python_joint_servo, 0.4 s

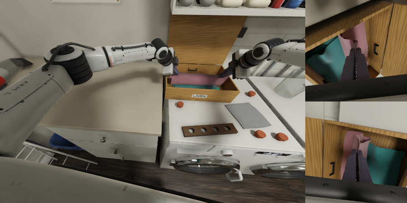R joints 102 35 -119 60 98 -44 -69, 740 -304 116, 57 6 -82, -81 -8 -57, 3. L joints 89 11 -94 60 78 -45 -37, 713 -31 119, 56 -38 -74, 82 8 57, 3. Torso joints 366. Base. Camera 146 14 482, 64 12 -76, 18 -98 0
right.servo_j([1.787, 0.606, -2.069, 1.045, 1.709, -0.763, -1.210])
right.gripper.move(0.003)
left.servo_j([1.552, 0.193, -1.647, 1.049, 1.353, -0.779, -0.649])
left.gripper.move(0.003)
torso.move(0.366)
base.move(0.000, 0.000, 0.000)

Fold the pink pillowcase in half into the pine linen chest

right.servo_j([1.752, 0.542, -2.088, 0.929, 1.878, -1.005, -1.342])
right.gripper.move(0.006)
left.servo_j([1.495, 0.167, -1.582, 0.980, 1.559, -0.955, -0.745])
left.gripper.move(0.006)
torso.move(0.365)
